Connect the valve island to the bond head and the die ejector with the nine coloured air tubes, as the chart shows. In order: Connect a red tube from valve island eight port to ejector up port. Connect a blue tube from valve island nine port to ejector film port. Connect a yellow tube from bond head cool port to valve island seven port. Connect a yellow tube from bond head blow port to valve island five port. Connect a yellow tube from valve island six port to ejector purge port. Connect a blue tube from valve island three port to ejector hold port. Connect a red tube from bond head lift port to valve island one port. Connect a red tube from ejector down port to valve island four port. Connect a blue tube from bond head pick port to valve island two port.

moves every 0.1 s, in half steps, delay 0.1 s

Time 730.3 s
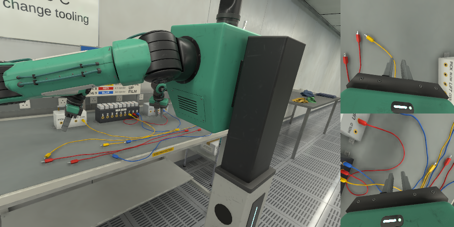C517 R496594544511594532594501465022e570514562 L385596453471594481444500583022e396527372

R580506477498542499500 L499504418501444498500
R579508475498542499500 L501506419498444499500
R576510476501542498500 L503510423498442499500
R568512479501542498500 L502512433500442500500
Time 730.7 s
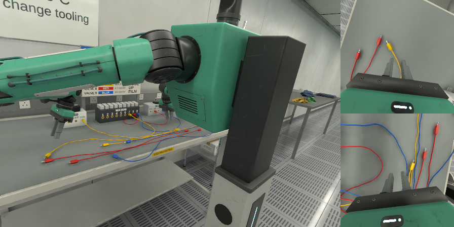C517 R510596539520594528581500441022e578516563 L384597438481594472417500556022e397526363

R557516483500542500500e531510500 L504514443500444500500
R543518487500540500500e524512500 L504516459500448500500
R526518491500536500500 L504516474500452500500
R516518493498530499500 L505518488500458500500e507526501
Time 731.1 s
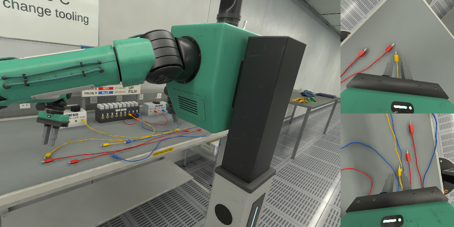C517 R521599536527594521559500419022e585519563 L385601426494594467402500519022e399526355

R508512497500520500500 L505512494500472500500e510534501
R504504498
hold
hold
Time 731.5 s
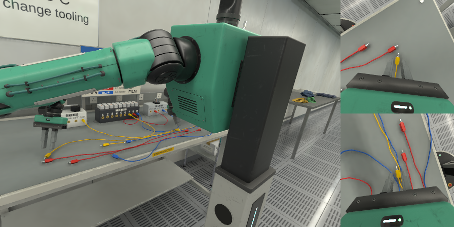C517 R522602535530594517549500413022e586522562 L385603425499594466400500502022e401531354

hold
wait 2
R502500501
hold
hold
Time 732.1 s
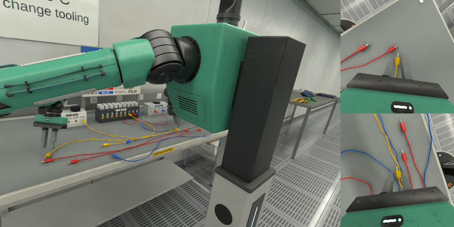C517 R522602536530594517549500413022e586522562 L385603425499594466400500502022e401531354

R503514497494500510500 L499514502500496500500e505522510
R503530497489500519500 L497530503500492500500e510538513
R501532498487498521500 L500534503500492500500e514546512
R498526499490498518500 L502526501500494500500e515544507
